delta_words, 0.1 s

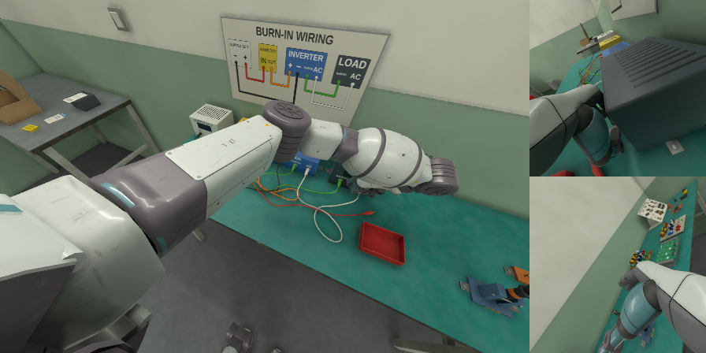R 590 321 -98, -2 19 98, 99 13 -1, 119, tips 21 -14 152, 30 130 154, 6 130 155. L 379 589 400, 6 99 15, 92 0 -38, 0, tips 23 -45 133, 27 -73 136, 9 -56 79. Base. Head 26 51. Camera 623, 0 77 63, 100 0 0

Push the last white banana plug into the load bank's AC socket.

R away 1t500500500 L down 1 tipaway 0 open 3t499503500i499496500m500500500 B500500500
